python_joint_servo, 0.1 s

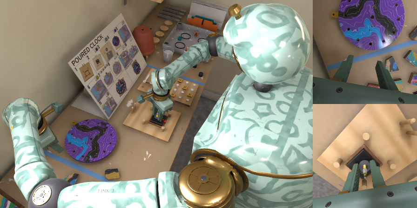R joints 69 38 -89 116 96 -104 42, 376 -133 48, 0 0 -100, 94 -33 0, 24. L joints 78 35 -75 67 120 -102 -49, 569 231 108, -8 -24 -97, -95 32 0, 50. Torso joints 335. Base. Camera 79 463 867, 31 -59 -75, -84 -54 9
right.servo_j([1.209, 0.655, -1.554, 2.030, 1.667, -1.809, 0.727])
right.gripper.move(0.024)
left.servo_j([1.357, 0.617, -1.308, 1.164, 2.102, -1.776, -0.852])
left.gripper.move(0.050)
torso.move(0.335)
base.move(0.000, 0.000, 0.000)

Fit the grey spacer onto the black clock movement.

right.servo_j([1.199, 0.652, -1.555, 2.020, 1.654, -1.801, 0.718])
right.gripper.move(0.018)
